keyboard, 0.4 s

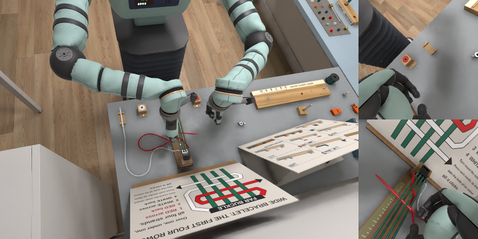R 56 726 269, -3 95 31, 7 31 -95, 6, tips 14 26 91, 15 53 92, 5 37 62. L 203 667 287, 16 86 -49, 27 -52 -81, 6, tips 14 -26 90, 15 -53 92, 5 -37 62. Base. Camera 1596, 11 91 39, 99 -12 0

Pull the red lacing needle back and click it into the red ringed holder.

L> a1 e3 l1
